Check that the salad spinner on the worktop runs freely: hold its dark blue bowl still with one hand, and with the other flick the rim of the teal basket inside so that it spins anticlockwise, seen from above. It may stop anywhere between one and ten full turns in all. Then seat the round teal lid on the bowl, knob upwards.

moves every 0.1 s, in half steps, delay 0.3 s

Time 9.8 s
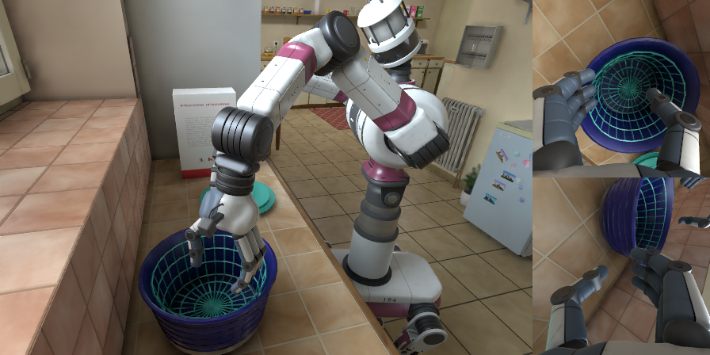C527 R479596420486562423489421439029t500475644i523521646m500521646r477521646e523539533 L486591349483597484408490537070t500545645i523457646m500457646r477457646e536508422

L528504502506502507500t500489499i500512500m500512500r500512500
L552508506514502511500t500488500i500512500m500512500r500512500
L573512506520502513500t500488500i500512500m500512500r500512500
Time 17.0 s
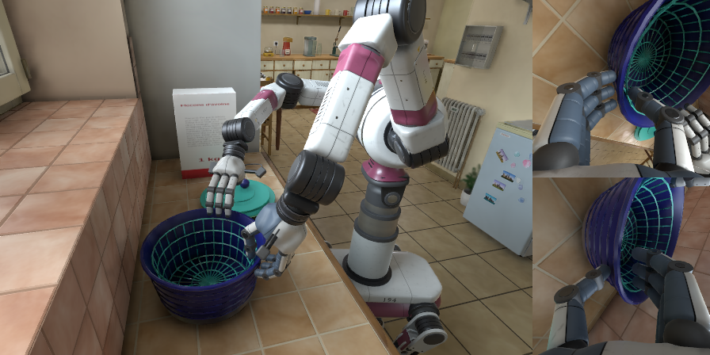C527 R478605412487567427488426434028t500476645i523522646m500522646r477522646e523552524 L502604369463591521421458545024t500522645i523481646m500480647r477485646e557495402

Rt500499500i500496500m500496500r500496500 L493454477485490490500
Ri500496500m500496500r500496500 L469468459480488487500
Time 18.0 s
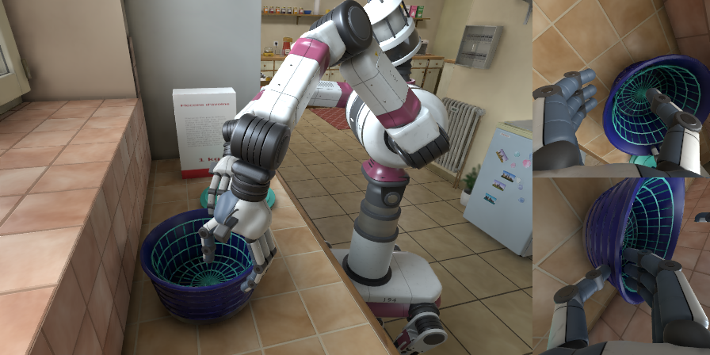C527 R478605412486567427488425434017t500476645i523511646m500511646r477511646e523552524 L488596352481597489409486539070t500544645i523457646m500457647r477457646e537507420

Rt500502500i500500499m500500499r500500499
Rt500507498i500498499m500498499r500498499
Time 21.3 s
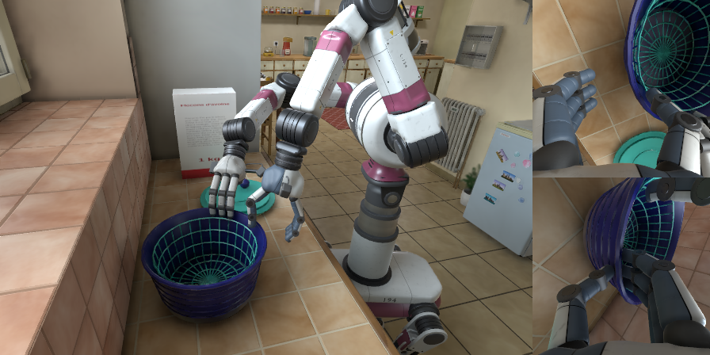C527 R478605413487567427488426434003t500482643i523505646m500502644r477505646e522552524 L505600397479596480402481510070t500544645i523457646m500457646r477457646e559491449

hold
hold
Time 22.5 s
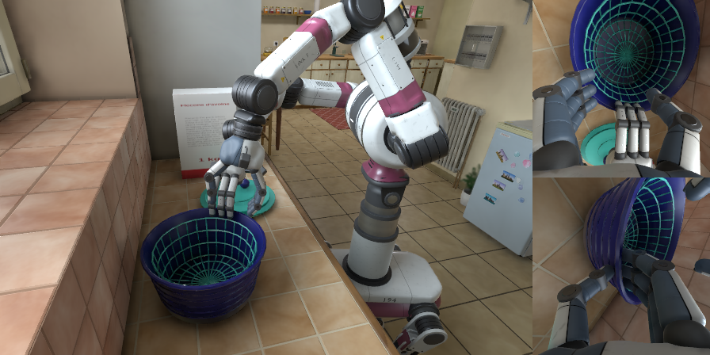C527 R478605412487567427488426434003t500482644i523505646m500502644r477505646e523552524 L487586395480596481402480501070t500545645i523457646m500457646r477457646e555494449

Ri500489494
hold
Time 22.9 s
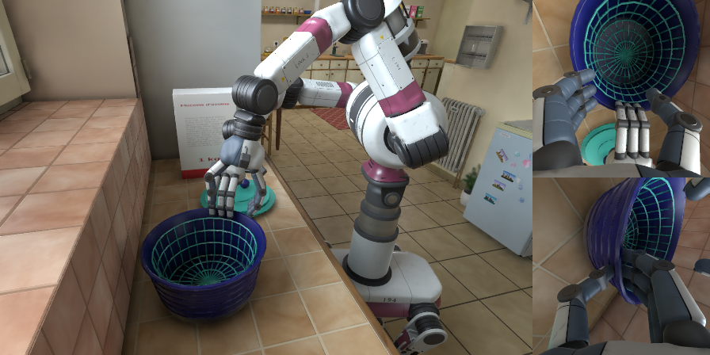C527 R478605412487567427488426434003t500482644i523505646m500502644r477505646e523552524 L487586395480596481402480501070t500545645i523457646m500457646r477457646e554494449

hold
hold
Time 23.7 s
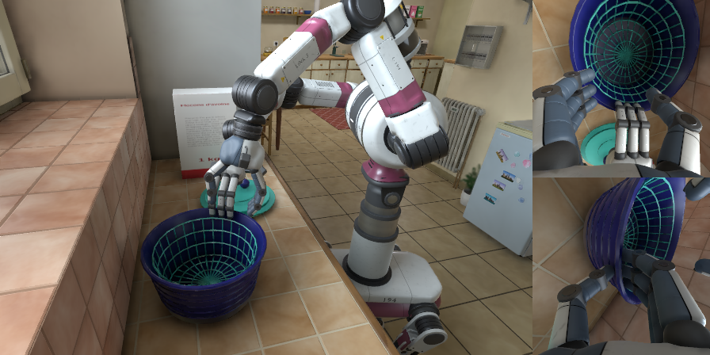C527 R478605412487567427488426434003t500482644i523505646m500502644r477505646e523552524 L487586395480596481402480501070t500545645i523457646m500457646r477457646e554494449

R501500502t500507498i500492496m500498499r500492496 L500498500t500495500i500505500m500505500r500505500
Rt500502500i500498499m500499500r500498499 L500496500t500492500i500507500m500507500r500507500
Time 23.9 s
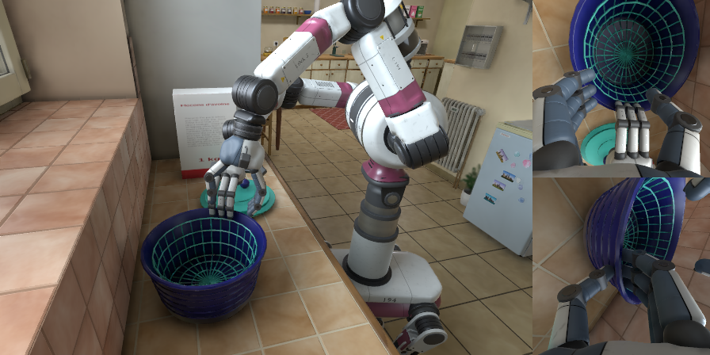C527 R478605412487567427488426434003t500482644i523505646m500502644r477505646e523552524 L487586395480596481402480501070t500545645i523457646m500457646r477457646e554494449

Rt500499500i500501500m500501500r500501500 L500494500t500495500i500503500m500503500r500503500
Rt500498500i500502500m500502500r500502500 Li500503500m500503500r500503500
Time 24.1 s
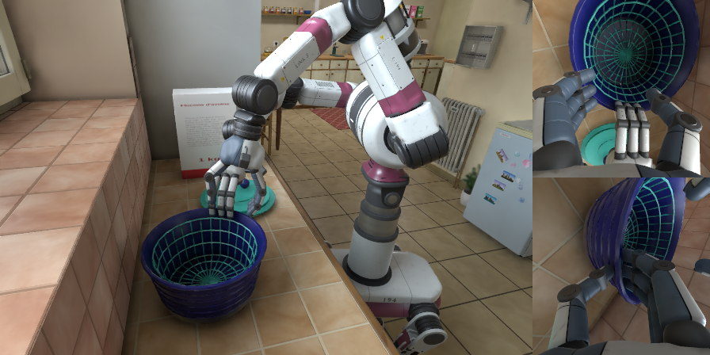C527 R478605412487567427488426434003t500482644i523505646m500502644r477505646e523552524 L487586395480596481402480501070t500545645i523457646m500457646r477457646e554494449

Rt500496500i500503500m500503500r500503500 L500496500t500495500i500505500m500505500r500505500
R501498502t500495500i500505499m500506500r500505499 L500496500
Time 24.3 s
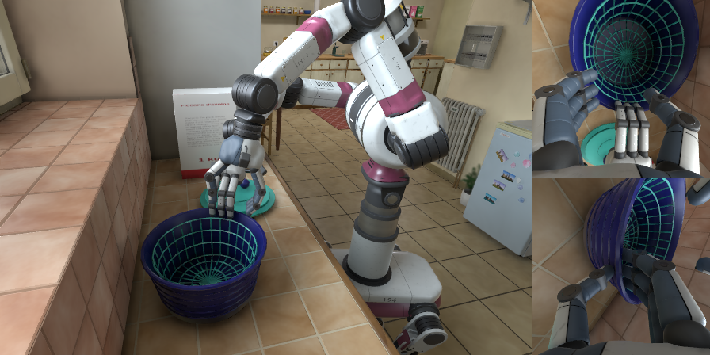C527 R478605413487567427488426434004t500481644i523506647m500503645r477506647e522552524 L487586395480596481402480501062t500540645i523462646m500461647r477462646e555494449

R501496502t500484500i500518499m500516500r500518499 L500494500t500495500i500505500m500505500r500505500
R500494506t500482501i500522500m500521502r500523500 L500494500i500502500m500502500r500502500
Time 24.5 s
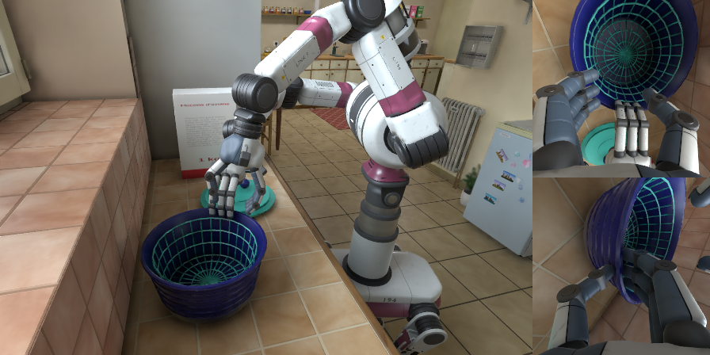C527 R478605413487567427488426434007t500480644i523508647m500504645r477508647e522552525 L487585395480596481402480501059t500539645i523463646m500463647r477463646e555494449

R501484512t500488501i500518501r500518501 L500496500t500490498i500505499m500505499r500505499
R504474520t500496500i500511500m500515501r500511500 L499498502500502500500t500497500i500502500m500502500r500502500
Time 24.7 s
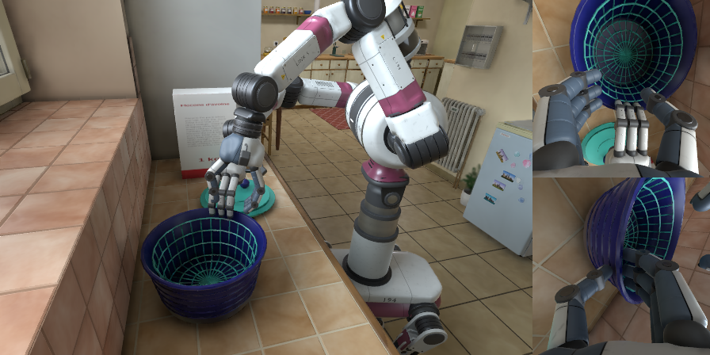C527 R478605413487567427488426434012t500478644i523510646m500507645r477510646e522552525 L487585395480596481402480501053t500536645i523466646m500466647r477466646e555494449

R512462532t500502500r500504500 L500500515499508498500t500491498i500505499m500505499r500505499
R521460548i500502500m500506500 L500506529498518494500t500503501i500499501m500499501r500499501
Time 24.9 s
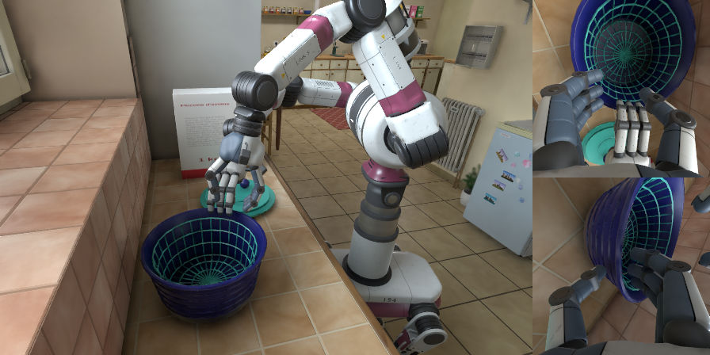C527 R478604414487567427488426434035t500467645i523524646m500520646r477525646e522551525 L487584395480596481402480501050t500535645i523467647m500467647r477467647e555494450

R535466569 L500512550497530490500
R550478583t500501500e514420581 L498516565497542488500e514490498
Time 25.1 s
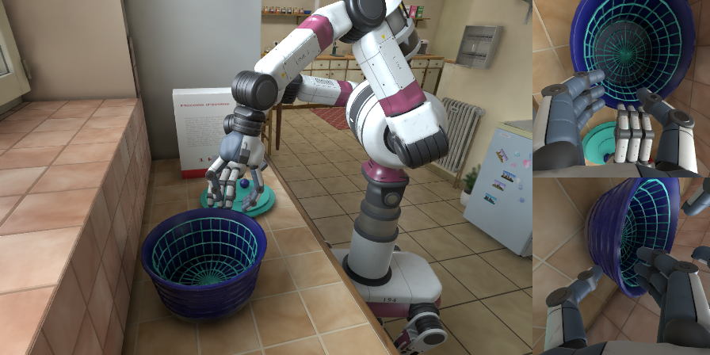C527 R479601416486567427488426434045t500465645i523530647m500527647r477530647e522549528 L487584395480596481402480502044t500530644i523469646m500469646r477469646e555494450

R558488589e527410576 L500518577496550487500e515488495
R560490589e532418572 L502520583496554487500t500501500e513492502
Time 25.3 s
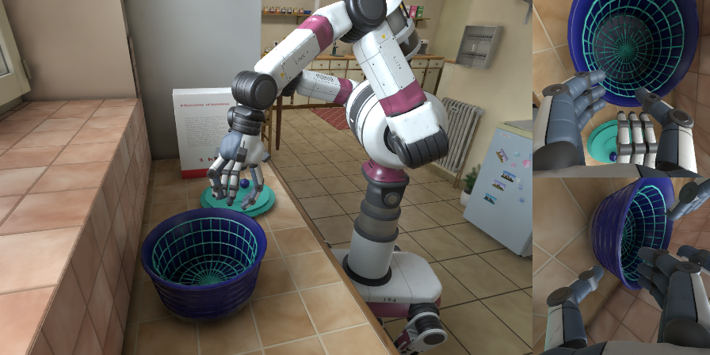C527 R482597422486567427488425434047t500466645i523531646m500531647r477531647e522543533 L487585399481596482402483510042t500530644i523470646m500470646r477470646e556494450

R558492591e536428571 L501522587496556487500e509494495
R557492594 L497522588498556486500e506494492
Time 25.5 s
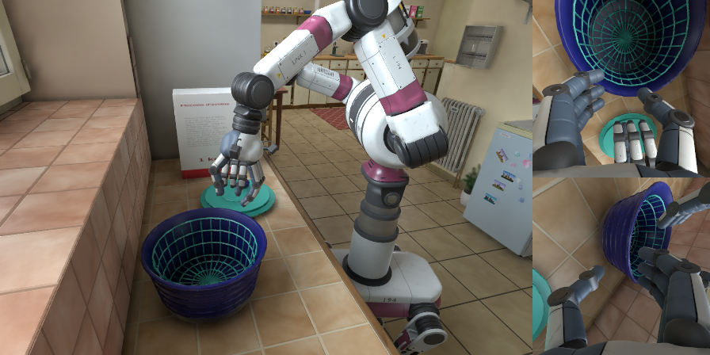C527 R487595431486566427488425435047t500467645i523531647m500531647r477531647e523535542 L487587406483597483404487526047t500532645i523469647m500468647r477469647e557493451

R558492589 L498522586499556488500e500498494
R560492589 L500522585499556488500e496498487
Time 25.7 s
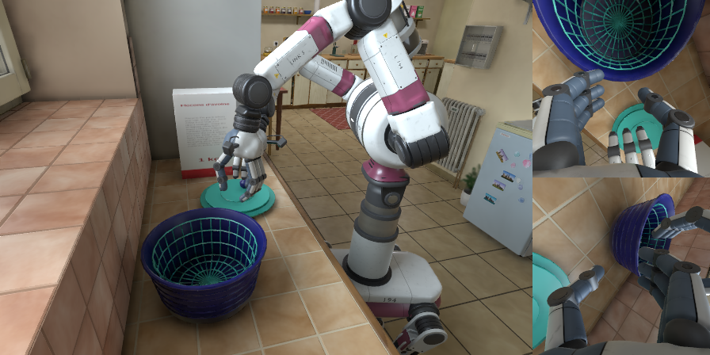C527 R495594443486566427488425435047t500467645i523531647m500531647r477531647e529522553 L487590418485598485414494550047t500533645i523468647m500468647r477468647e559492451

R560492589 L499524588499556488500e490502486
R560492589 L498524586500556487500
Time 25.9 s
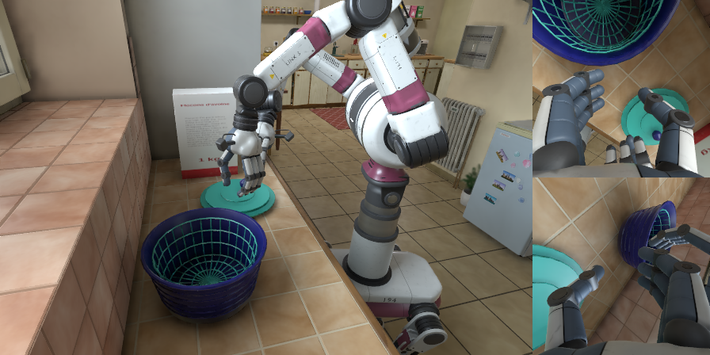C527 R499593450486566426488425435047t500467645i523531647m500531647r477531647e531519557 L487592425486598487422498563047t500533645i523468647m500468647r477468647e559492451

R558492589 L498526586501556489500
R558492591 L498526586502556491500
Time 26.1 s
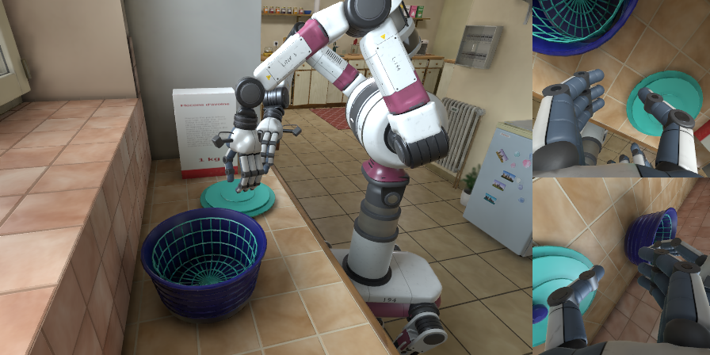C527 R506592460486566426488425435047t500467645i523531647m500531647r477531647e535514565 L487594434488599488437502577047t500533645i523468647m500468647r477468647e559491450

R558492591 L500528585502556491500
R557492587 L500528585503556491500e470518490
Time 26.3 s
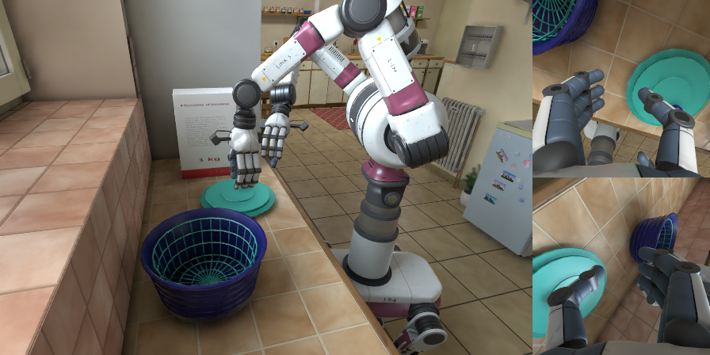C527 R512591469486566426488425435047t500467645i523531647m500531647r477531647e540510573 L487597443491599490454505589047t500533645i523468647m500468647r477468647e557492450

R550492577 L500528585503558491500e463520482
R542494565 L498528584504558493500e464524492
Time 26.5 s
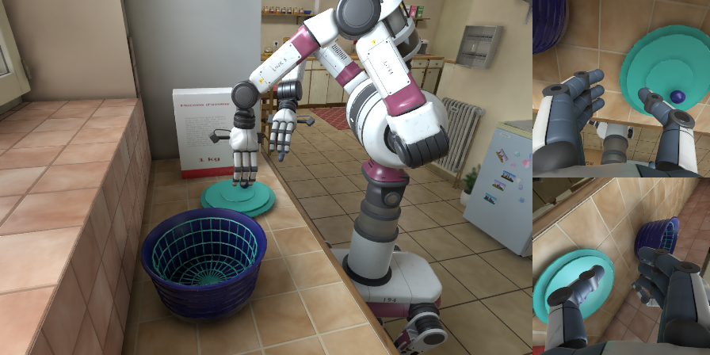C527 R518590478486566426488425435047t500467645i523531647m500531647r477531647e546508582 L486600452492599492474506596047t500533645i523468647m500468647r477468647e555494451

R531496549 L498528584504556493500e466530504
R520498534 L500528584504556493500
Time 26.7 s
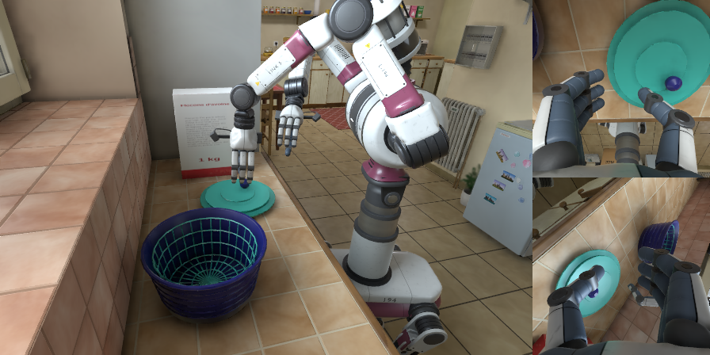C527 R525589489486566426488425435047t500467645i523531647m500531647r477531647e556509596 L487603464495600494500506600047t500533645i523468647m500468647r477468647e550497450

R509500516 L499524573505550494500
L499520561505542496500
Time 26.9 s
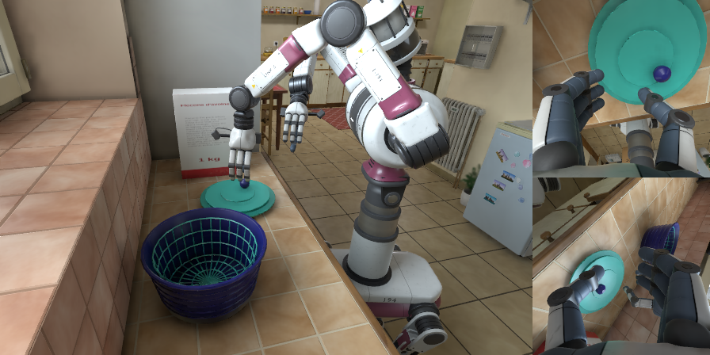C527 R529588495486566426488425435047t500467645i523531647m500531647r477531647e561510602 L487606473497600496521504598047t500533645i523468647m500468647r477468647e547500450

L501516546503530497500
R500500500 L501512531503520497500
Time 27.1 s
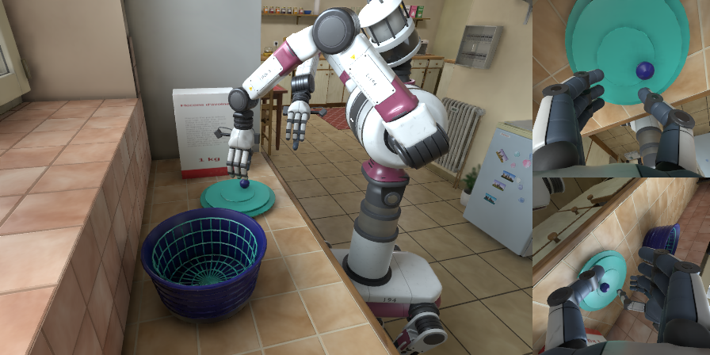C527 R530588497486566427488425435047t500467645i523531647m500531647r477531647e563511604 L487608480498600498536503593047t500533645i523468647m500468647r477468647e545502451

L499506517502510499500
hold
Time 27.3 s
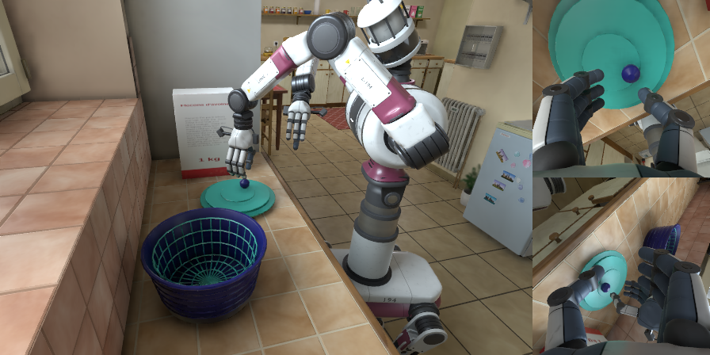C527 R530588497486567427488426434047t500467645i523531647m500531647r477531647e563511605 L487610485499600499548501587047t500533645i523468647m500468647r477468647e542505452

hold
hold
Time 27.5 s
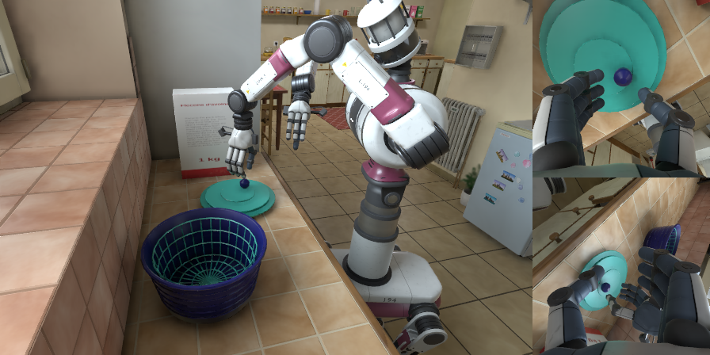C527 R530588497487567427488426434047t500467645i523531647m500531647r477531647e563511605 L487611488500600500554500584047t500533645i523468647m500468647r477468647e541507453

L505518494500502500500
L508540491500504500500
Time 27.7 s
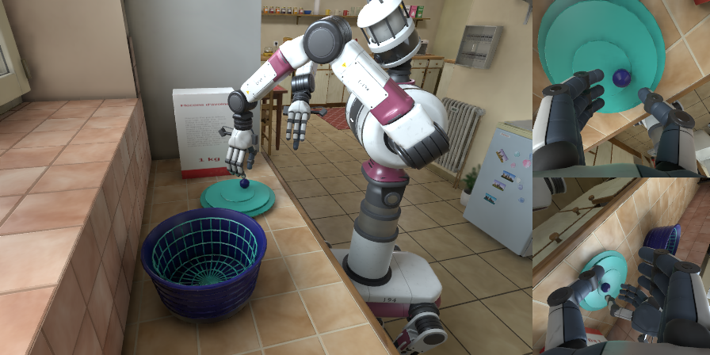C527 R530588497487567427488426434047t500467645i523531647m500531647r477531647e563511605 L487612489500600500554500584047t500533645i523468647m500468647r477468647e541507454

L508550493500504500500
L505548496500504500500
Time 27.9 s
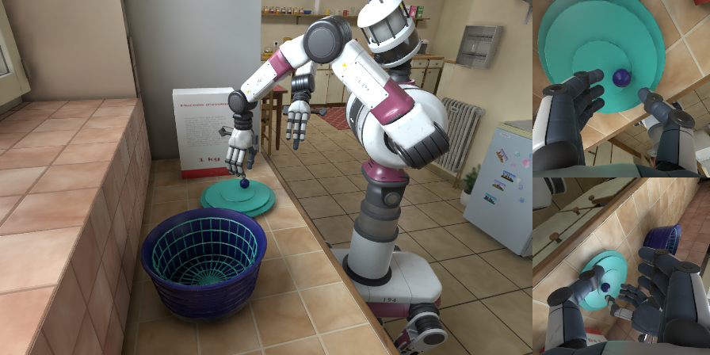C527 R530588497487567427488426434047t500467645i523531647m500531647r477531647e563511605 L487612489500600500554500584047t500533645i523468647m500468647r477468647e541507453

L503538497
L502526499
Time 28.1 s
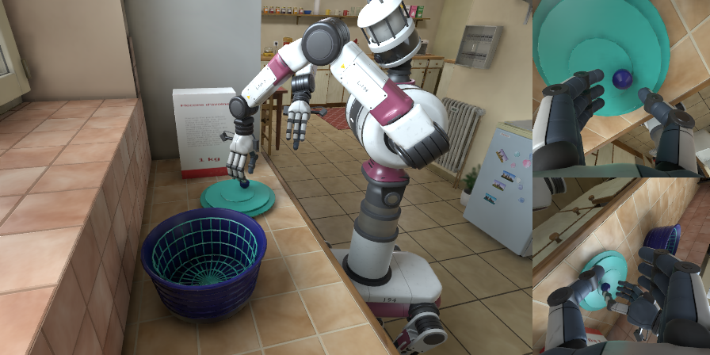C527 R530588497487567427488426434047t500467645i523531647m500531647r477531647e563511605 L488617488500600500556500583047t500533645i523468647m500468647r477468647e540508454

L502514499
hold
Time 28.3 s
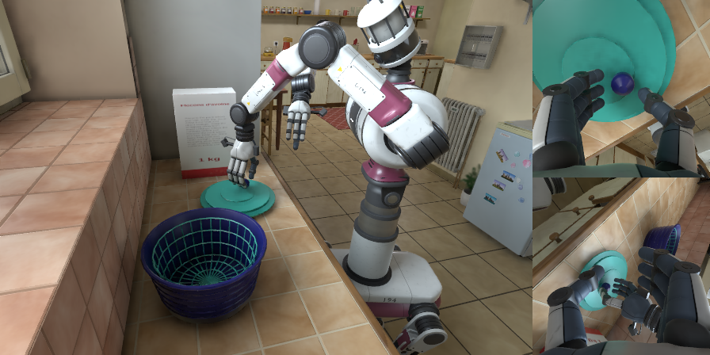C527 R530588497487567427488426434047t500467645i523531647m500531647r477531647e563511605 L488622487500600500557500582047t500533645i523468647m500468647r477468647e538511455

L500500500
Lt500496500i500505500m500505500r500505500
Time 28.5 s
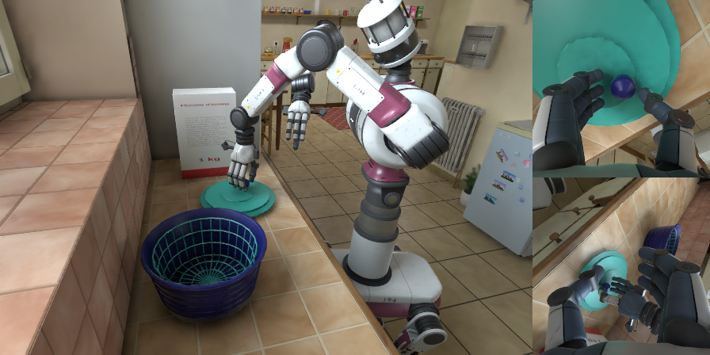C527 R530588497487567427488426434047t500467645i523531647m500531647r477531647e563511605 L488624487500600500557500582047t500533645i523468647m500468647r477468647e537512455

Lt500488500i500513500m500513500r500513500
Lt500488500
Lt500488500i500513500m500513500r500513500
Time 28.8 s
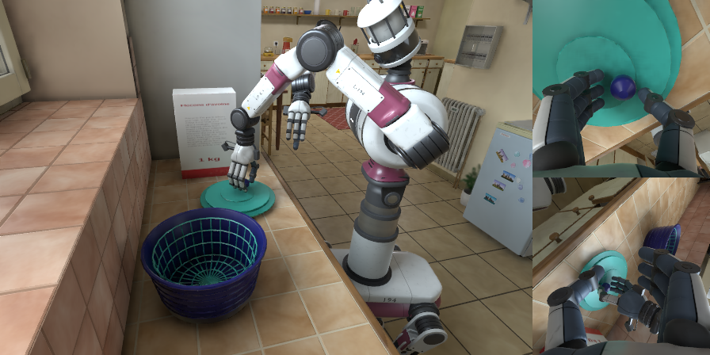C527 R530588497487567427488426434047t500467645i523531647m500531647r477531647e563511605 L488624487500600500557500582047t500533645i523468647m500468647r477468647e537512455

Lt500498499i500501499m500501499r500501499
Lt500491496i500503498m500505497r500503498
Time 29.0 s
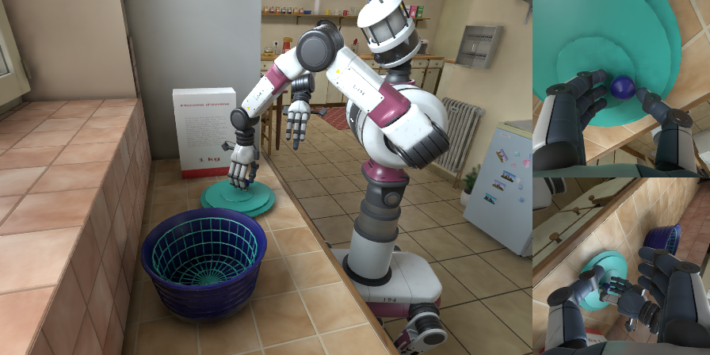C527 R530588497487567427488426434047t500467645i523531647m500531647r477531647e563511605 L488624487500600500557500582035t500528645i523475647m500475647r477475647e537512455

Lt500482492i500506496m500510495r500506496
Lt500477490i500510496m500514495r500509496
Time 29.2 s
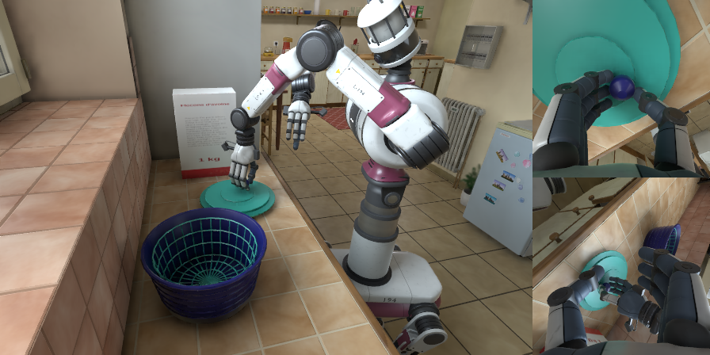C527 R530588497487567427488426434047t500467645i523531647m500531647r477531647e563511605 L488624487500600500557500582029t500524646i523481647m500478648r477482647e537512455

Lt500479491
Lt500485495i500509498r500503500
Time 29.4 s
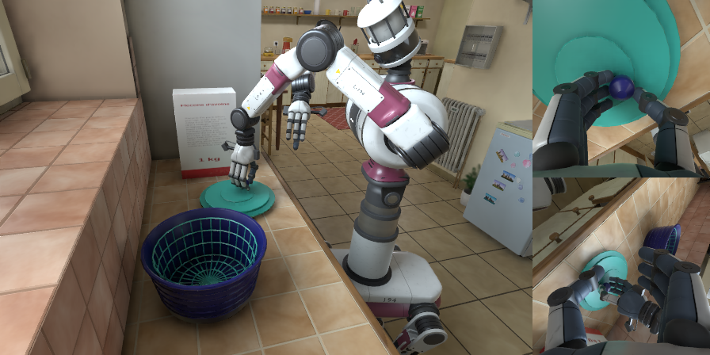C527 R530588497487567427488426434047t500467645i523531647m500531647r477531647e563511605 L488624487500600500557500582028t500524645i523481646m500478647r477482646e537512455

Lt500487496i500508498m500513497r500499501
hold
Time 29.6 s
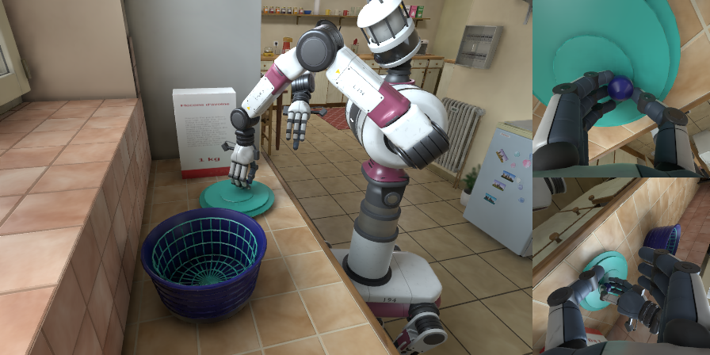C527 R530588497487567427488426434047t500467645i523531647m500531647r477531647e563511605 L488624487500600500557500582026t500521644i523481646m500477646r477488643e537512455

hold
L500490500499500502500e503494497
L500480500495500506500e510486499
L502462501492500507500e518478499
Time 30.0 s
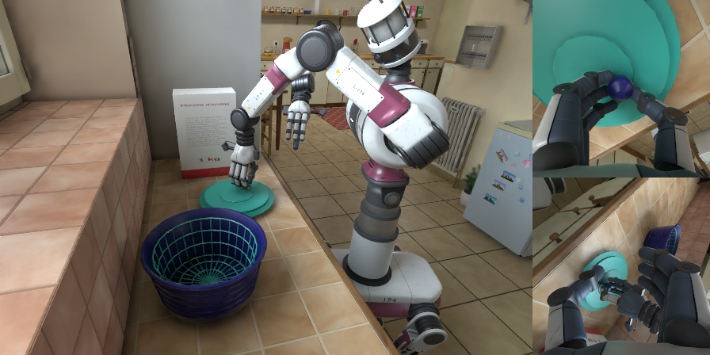C527 R530588497487567427488426434047t500467645i523531647m500531647r477531647e563511605 L488624487500600500557500582027t500522644i523481646m500477647r477488644e537512455

L502446501492500507500
L501428502t500485494i500510497m500516495r500501500
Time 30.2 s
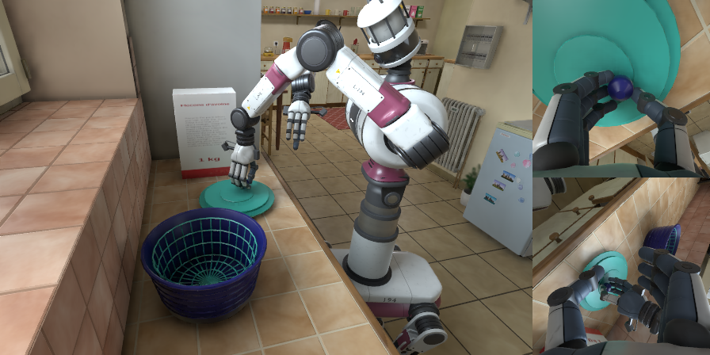C527 R530588497487567427488426434047t500467645i523531647m500531647r477531647e563511605 L488624487499600499557501582027t500521644i523481646m500477647r477488644e537512455

L500414500t500482493i500511496m500517494r500503499
L500404500t500480492i500513496m500518494r500504499
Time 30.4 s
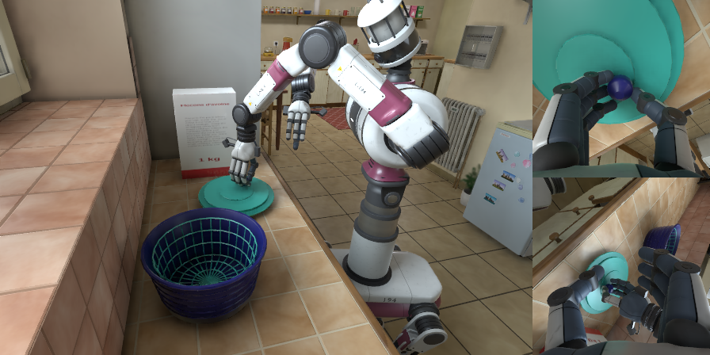C527 R530588497487567427488426434047t500467645i523531647m500531647r477531647e563511605 L488620487497600496557505582027t500521644i523481646m500477647r477488644e539509455

L500396500
L499394498t500480491i500514495m500520493r500503499e532466476
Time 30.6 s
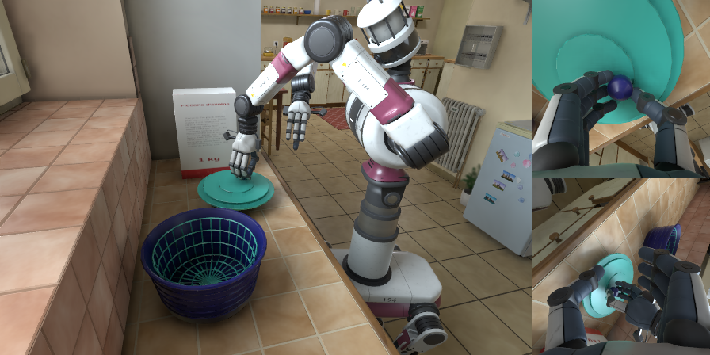C527 R530588497487567427488426434047t500467645i523531647m500531647r477531647e563511605 L488613487495600495557507582027t500521644i523481646m500477647r477488644e543506455

L498400492t500480492e527470473
L496424464e522474462
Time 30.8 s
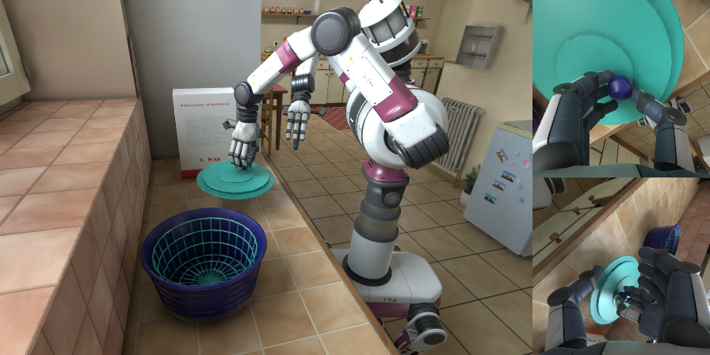C527 R530588497487567427488426434047t500467645i523531647m500531647r477531647e563511605 L488603487495600495557507582026t500520644i523481646m500477647r477490643e546501453

L494452431e516476449
L493482406e511482440
